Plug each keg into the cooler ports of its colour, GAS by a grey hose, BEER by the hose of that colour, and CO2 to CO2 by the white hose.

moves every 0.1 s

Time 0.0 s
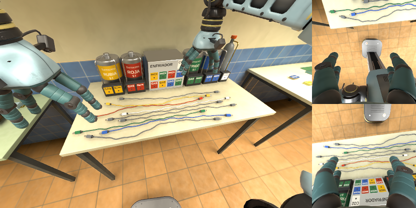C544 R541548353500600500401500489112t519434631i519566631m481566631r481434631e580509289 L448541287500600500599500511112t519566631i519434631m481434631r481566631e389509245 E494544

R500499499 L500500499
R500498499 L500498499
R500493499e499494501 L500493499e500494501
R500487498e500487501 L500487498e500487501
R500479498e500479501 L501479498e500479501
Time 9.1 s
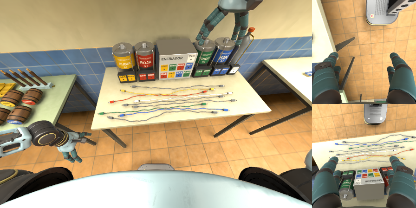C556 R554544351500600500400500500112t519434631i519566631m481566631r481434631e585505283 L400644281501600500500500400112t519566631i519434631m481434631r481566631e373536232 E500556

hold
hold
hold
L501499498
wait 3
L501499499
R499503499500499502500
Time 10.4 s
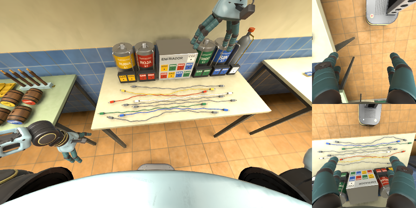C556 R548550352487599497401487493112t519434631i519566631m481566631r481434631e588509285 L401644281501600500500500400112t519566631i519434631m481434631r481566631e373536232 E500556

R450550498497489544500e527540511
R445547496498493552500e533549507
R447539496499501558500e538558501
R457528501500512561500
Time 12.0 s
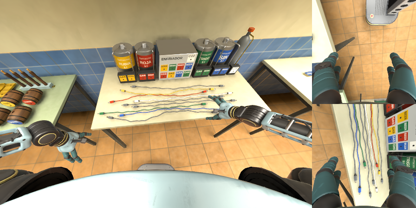C556 R584635328479579558505442581112t519434631i519566631m481566631r481434631e626550240 L400644281500600500500500400112t519566631i519434631m481434631r481566631e372536232 E500556

R532532381453504482500e498467481
R522517396459500487500e497471487
R515506416466499490500e497476493
R509501440475499494500
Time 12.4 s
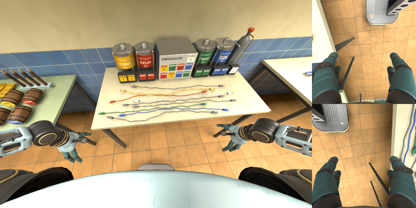C556 R593644294496598518501482598112t519434631i519566631m481566631r481434631e626539235 L400644281500600500500500400112t519566631i519434631m481434631r481566631e372536233 E500556

R505499464485499496500
hold
R501500494
hold
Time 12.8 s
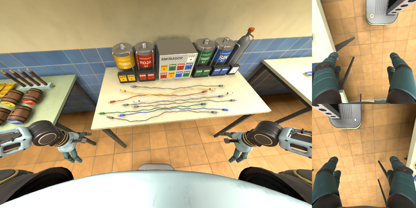C556 R595644282500600501500499600112t519434631i519566631m481566631r481434631e625537234 L401644281500600500500500400112t519566631i519434631m481434631r481566631e372536233 E500556

R500500499499500500500
hold
R501499501t500509500i500491500m500491500r500509500 L502499501500501500500t500490500i500510500m500510500r500490500
R504498506t500512500i500488500m500488500r500512500 L506498505500505501500t500488500i500512500m500512500r500488500
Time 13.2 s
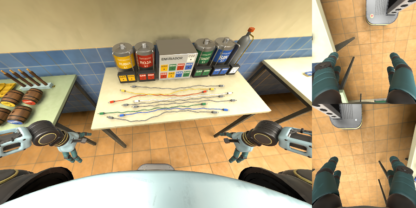C556 R595644282500600500500500600112t519436631i519565631m481565631r481435631e625537234 L401644281500600500500500400112t519564631i519435631m481435631r481565631e372536233 E500556

R508497513t500511500i500489500m500489500r500511500 L512496511500511500500t500489500i500512500m500511500r500488500
R512496521t500511499i500489499m500489499r500511499 L518494517500519500500t500489500i500511500m500511500r500489500
R516495527t500511500i500489500m500489500r500511500 L522493521500524500500t500489500i500511500m500511500r500489500
R519494533500501500500t500511495i500489497m500489497r500511497 L524492523500529500500t500489496i500511497m500511498r500489497
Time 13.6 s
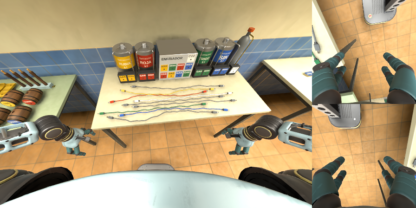C556 R598643287500600500500500600087t519449631i519552631m481552631r481448631e626539236 L405642285500600500485500401087t519551631i519448631m481448631r481552631e371541236 E500556

R521493536t500513488i500488490m500488490r500512490 L525491523500531500500t500489489i500511491m500511492r500489491
R521492537500501500500t500517482i500486485m500486485r500514485 L524491522500533500500t500484483i500513486m500513486r500487486
R521492537t500514484i500485483m500485483r500515483 L523491521500533500500t500486484i500515483m500515483r500485483
R521492537t500510489i500487487m500487487r500513487 L522492520501534500500t500489488i500513486m500513485r500487486
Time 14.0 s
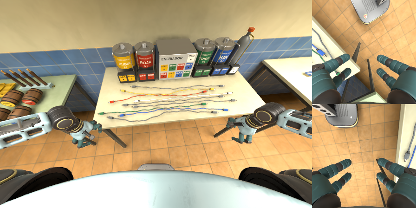C556 R606640301500600499501501600048t519470615i519534619m481535619r481465619e626545239 L414639294500600499446499416050t519531616i519465620m481465621r481535620e371549241 E500556

R522492537500501500500t500509494i500490490m500490490r500510490 L522492520501533500500t500492492i500510489m500510489r500490489
R522492537t500503497i500491494m500491494r500509494 L523492521501533500500t500493496i500509493m500509493r500491493
R522493537t500503499 L523492521500533500500t500497498m500507496
R521494537501501499500t500502500i500497499m500497499r500503499 L524492522500533500500t500497500i500503499m500503499r500497499
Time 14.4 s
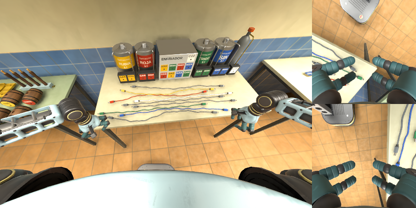C556 R614638314499600499502501600031t519476609i519523610m481523610r481477610e626552245 L422636301500600500417500444030t519523609i519477609m481476610r481523609e372558248 E500556

R520494536t500501499i500499499m500499499r500501499 L524492523500532500500t500499500i500501500m500501499r500499500
R519495533t500504498i500495498m500495498r500505498 L524494523500530500500t500497499i500503498m500503498r500497498
R517497528t500501499i500498499m500498499r500502499 L523495522501526500500t500499499i500502499m500502499r500498499
R513498522t500503499i500495498m500495498r500505498 L520497518501520500500t500499500i500501500m500501500r500499500
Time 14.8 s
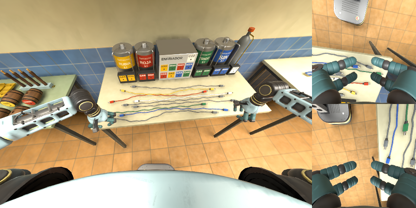C556 R620636326499600499502501600024t519479608i519520608m481520608r481480608e624560253 L430634309500600500403500478025t519521608i519479608m481479608r481521608e376567257 E500556

R508499514t500500501i500501501m500501501r500499501 L515498514501513500500t500501501
R504499507 L509499507500507500500
Rt500499501
R500499499 L500500499
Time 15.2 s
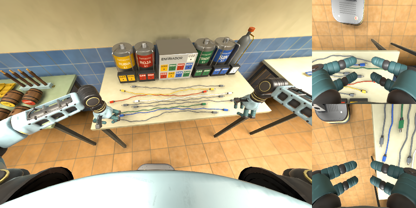C556 R623636330500600499502501600024t519480609i519520609m481520609r481480609e622562255 L434634313500600500401500489026t519521609i519479609m481479609r481521609e379571261 E500556

R499499499500501500500
hold
hold
R500499499
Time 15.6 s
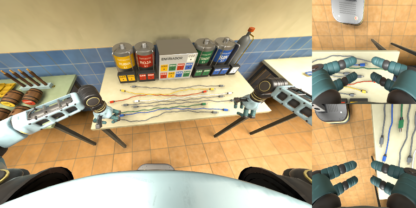C556 R623636330500600499503501600025t519479609i519521609m481521609r481479609e622563256 L434634313500600500401500490026t519521609i519479609m481479609r481521609e379571261 E500556

hold
hold
R499498497 L498500498
hold
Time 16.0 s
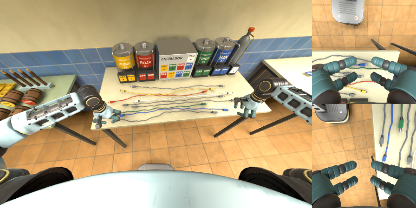C556 R623636330500600499503501600025t519479609i519521609m481521609r481479609e622562256 L434634313500600500401500490026t519521609i519479609m481479609r481521609e379571261 E500556

L498500499
hold
hold
hold
B501500500
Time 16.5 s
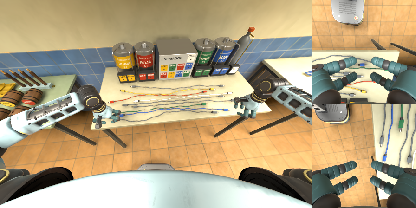C556 R623636330500600499503501600025t519479609i519521609m481521609r481479609e623562255 L434634313500600500401500490026t519521609i519479609m481479609r481521609e379571261 E500556

B506498501
B513496502
B522493504
B530491505
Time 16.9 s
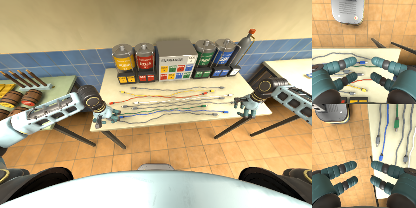C556 R623636330500600499503501600025t519479609i519521609m481521609r481479609e622563256 L434634314500600500401500490026t519521609i519479609m481479609r481521609e379571261 E500556

B537489507
B544488508
B549486509
B553485509
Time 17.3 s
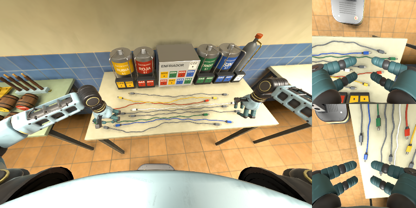C556 R623636330500600499503501600025t519479609i519521609m481521609r481479609e622562253 L434634314500600500401500490026t519521609i519479609m481479609r481521609e378571259 E500556

B556484510
B559483511
B560483511
B560483510
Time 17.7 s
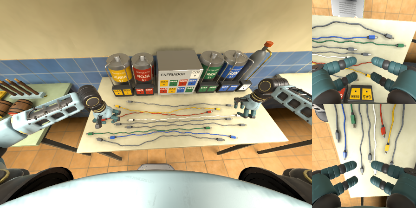C556 R623636330500600499503501600025t519479609i519521609m481521609r481479609e622562252 L434634313500600500401500490026t519521609i519479609m481479609r481521609e378571258 E500556

B559483510
B556484510
B552485510
B547486508
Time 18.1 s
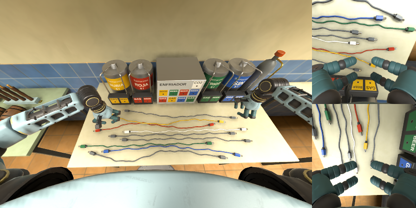C556 R623636329500600499503501600025t519479609i519521609m481521609r481479609e622562252 L434634313500600500401500490026t519521609i519479609m481479609r481521609e378571258 E500556

B542488507
B535490506
B528492505
B520494504
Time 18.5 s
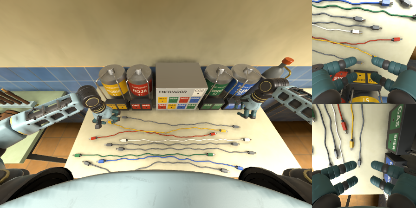C556 R623636329500600499503501600025t519479609i519521609m481521609r481479609e622562253 L434634313500600500401499490026t519521609i519479609m481479609r481521609e378571258 E500556

B512497502
hold
hold
hold
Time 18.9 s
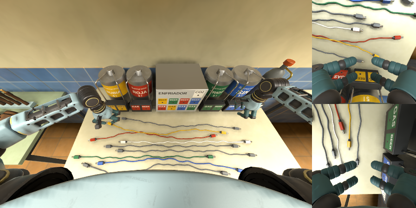C556 R623636329500600499503501600025t519479609i519521609m481521609r481479609e623562255 L434634313500600500401500490026t519521609i519479609m481479609r481521609e378571260 E500556

hold
hold
hold
hold
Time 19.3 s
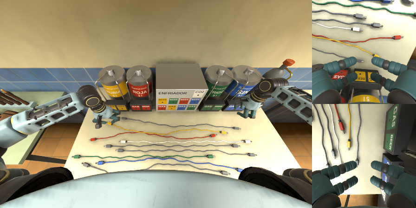C556 R623636330500600499503501600025t519479609i519521609m481521609r481479609e622562255 L434634313500600500401500490026t519521609i519479609m481479609r481521609e379571261 E500556

hold
hold
R506503492500502500500 L506502511500502500500
R513508485500504500500 L514506526500504500500
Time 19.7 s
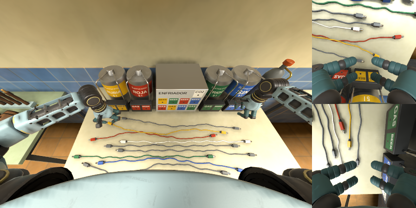C556 R624636329500600499504501600025t519479609i519521609m481521609r481479609e623562256 L435634315500600500400500491026t519521609i519479609m481479609r481521609e379572262 E500556

R522515476501506500500 L525510543500507500500
R526517472501507500500 L530512550501509500500
R524516473501507500500 L527514544501507500500
R518511479500506500500 L518514531
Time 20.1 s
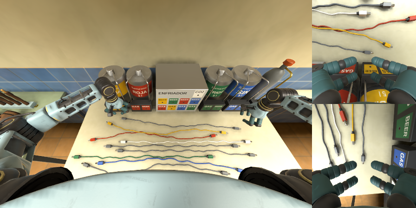C556 R632642320500600500512500599025t519479609i519521609m481521609r481479609e624558249 L444639331500600499400500499026t519521609i519479609m481479609r481521609e390580274 E500556

R510506487 L508511515501502500500
hold
R499499497
hold
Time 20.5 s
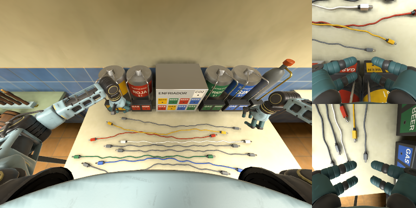C556 R634643318500600500514500599025t519479609i519521609m481521609r481479609e625557248 L445641334500600500400500500026t519521609i519479609m481479609r481521609e394581277 E500556

hold
hold
hold
R499499500
R498499500
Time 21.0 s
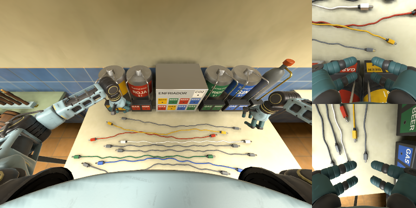C556 R634643318500600500514500599025t519479609i519521609m481521609r481479609e625557248 L445641334500600500400500500026t519521609i519479609m481479609r481521609e393581277 E500556

hold
hold
hold
L498511501
L497523504
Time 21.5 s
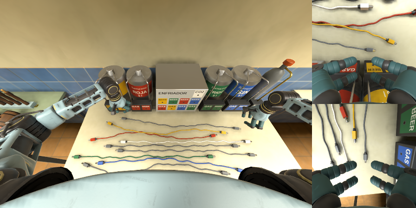C556 R633643318500600500514500599025t519479609i519521609m481521609r481479609e625557248 L445641334500600500400500500026t519521609i519479609m481479609r481521609e393582277 E500556

L496539506500499499500
L496547508
L496553507
L496555507
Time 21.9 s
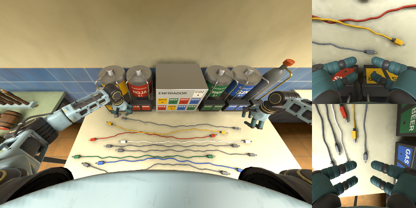C556 R633643318500600500514500599025t519479609i519521609m481521609r481479609e625557248 L444656337501600499400501500026t519521609i519479609m481479609r481521609e398586277 E500556

L496555505
L497554503
L498544500
L499533499
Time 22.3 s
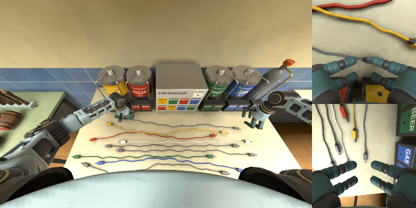C556 R633643318500600500514500599025t519479609i519521609m481521609r481479609e625557248 L443675338500600499400500500026t519521609i519479609m481479609r481521609e404592278 E500556

L500517499
hold
L499501499
hold
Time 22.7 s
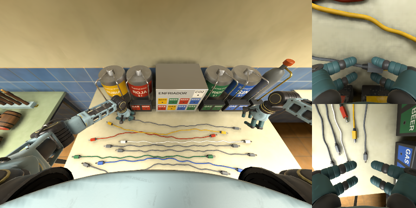C556 R633643318500600500514500599025t519479609i519521609m481521609r481479609e625557248 L443679338500600500400500500026t519521609i519479609m481479609r481521609e406594278 E500556

hold
hold
hold
L500500493
L500500486
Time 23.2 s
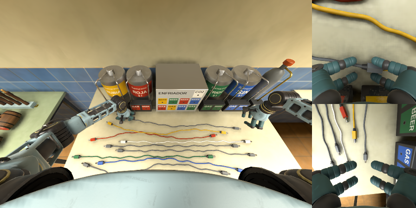C556 R633643318500600500514500599025t519479609i519521609m481521609r481479609e625557248 L443679338500600500400500500026t519521609i519479609m481479609r481521609e406594278 E500556

L499500478
L499499475
L499499476
L499499482
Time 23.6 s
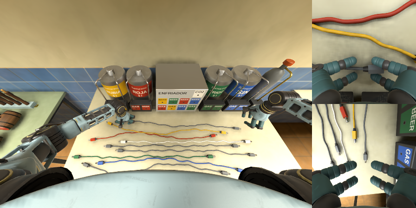C556 R633643318500600500514500599025t519479609i519521609m481521609r481479609e625557248 L443679330500600501400500500026t519521609i519479609m481479609r481521609e401594273 E500556

L499500489
hold
hold
hold
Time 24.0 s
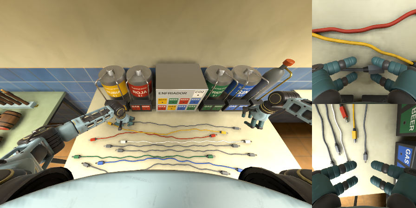C556 R633643318500600500514500599025t519479609i519521609m481521609r481479609e625557248 L443679328500600500400500500026t519521609i519479609m481479609r481521609e400594272 E500556

R499501499 L499490499e496494503
R499503499 L499479499500499500500
R499506499 L499466500500494500500
R499509499 L500460500500487500500
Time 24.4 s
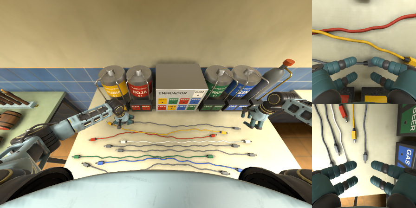C556 R633645318500600500514500599025t519479609i519521609m481521609r481479609e625558249 L443674328500600500400500498026t519521609i519479609m481479609r481521609e398591272 E500556

R499511499 L500464500500478500500
R499512500501500499500 L500473499500472500500
R500513500 L500483499499468500500
R500513500 L500490499499466499500
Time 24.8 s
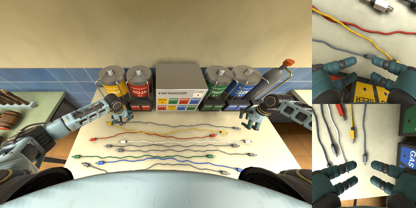C556 R634650319500600500514500599025t519479609i519521609m481521609r481479609e624560250 L444663328500600500407500464026t519521609i519479609m481479609r481521609e395589271 E500556

R499513500 L500493499500466499500
R499513500 L500496499500466500500
R499513500 L500496499500466500500
R500513500 L500496499500466500500
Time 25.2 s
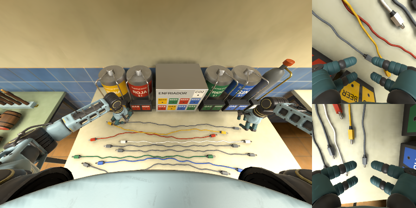C556 R634654319500600500514500599025t519479609i519521609m481521609r481479609e623563251 L444661328500600500429500429026t519521609i519479609m481479609r481521609e395591270 E500556

R499514500 L500496499500466500500
R499513500 L499496500500466500500
R499513500 L500498499500466500500
R499513500 L500499499500466500500
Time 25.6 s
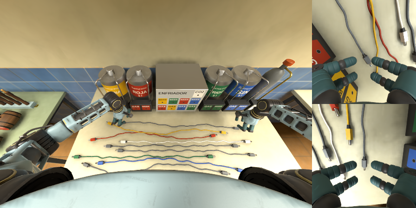C556 R634659319500600500514500599025t519479609i519521609m481521609r481479609e622566253 L444660328500600500463500407026t519521609i519479609m481479609r481521609e396593269 E500556

R500512500 L500503499500469500500
R499511500 L500506499500472500500e504505499
R500508500 L500510499500478500500
R499506500 L500511499500484500500
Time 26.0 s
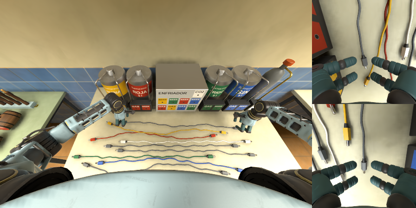C556 R634663320500600500514500599025t519479609i519521609m481521609r481479609e621569254 L444662328500600500495500400026t519521609i519479609m481479609r481521609e398594268 E500556

L499508499500491500500
L499504499
hold
hold
hold
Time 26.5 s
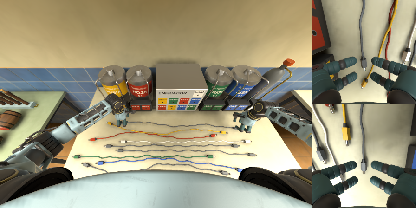C556 R634664320500600500514500599025t519479609i519521609m481521609r481479609e621570255 L444664328500600500500500400026t519521609i519479609m481479609r481521609e399595268 E500556

R499508498 L499509499501497500500
R499518498 L498519500501493500500
R498531498 L498532500500491500500
R498537499 L498537501500491500500
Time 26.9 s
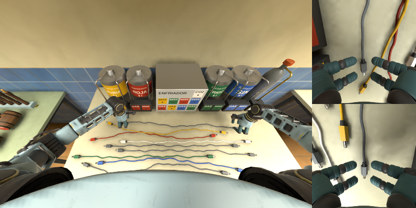C556 R634671320500600500514500599025t519479609i519521609m481521609r481479609e619573256 L444671329500600500508500400026t519521609i519479609m481479609r481521609e400597268 E500556

R498534499 L499534500501494500500
R499526499 L500526499
R499516499 L499517498501499500500
R499511498 L499512498
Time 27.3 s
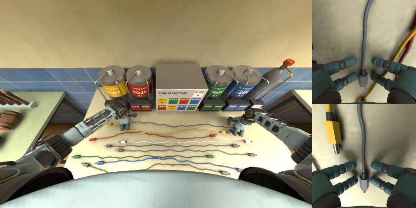C556 R634680320500600500514500599025t519479609i519521609m481521609r481479609e615580260 L444680328500600500512500401026t519521609i519479609m481479609r481521609e404600267 E500556

R499506498 L499507499
hold
Lt500500501m500500501
Rr500498501 Li500500501
Rt500498501 Lr500500501
Rt500504501i500496501m500496501r500504501 Lt500496501i500504501m500504501r500496501
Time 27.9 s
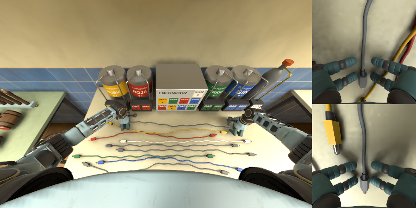C556 R634680321500600501514499599025t519480608i519521608m481521608r481480608e614581261 L445680330500600501512501401025t519521608i519479608m481479608r481521608e405601269 E500556

hold
Ri500496501m500496501 Lt500496501i500504501m500504501
Rt500504501i500496501m500496501r500504501 Lt500496501i500504501m500504501r500496501
Rt500504501i500496501m500500501r500499501 Lt500496501i500504501m500504501r500496501
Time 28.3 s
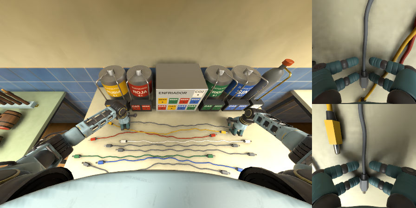C556 R634680320500600501514499599016t519484608i519516608m481517609r481484608e614581261 L444680330500600501512501401016t519516608i519483608m481483608r481517608e405601269 E500556

Rt500504501i500496501 Lt500496501i500504501m500499501r500501501
Rt500504501i500496501 Lt500496501i500504501
Rt500504501i500496501 Lt500496501i500504501
Rt500504501i500496501 Lt500496501i500504501
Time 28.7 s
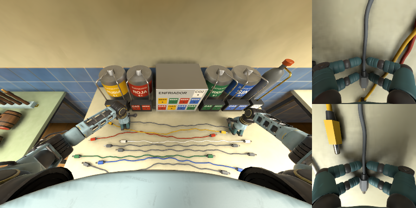C556 R634680320500600501514499599006t519490608i519512608m481517608r481483608e614581261 L444680330500600501512501401006t519510608i519488608m481483608r481516608e405601269 E500556

Rt500504501i500496501 Lt500496501i500504501
R499504500t500504501i500496501 Lt500496501i500504501
Rt500500501i500498501 Lt500498501i500504501
Rt500502498i500496497m500496498r500504498 Lt500499499i500503498m500503499r500497499
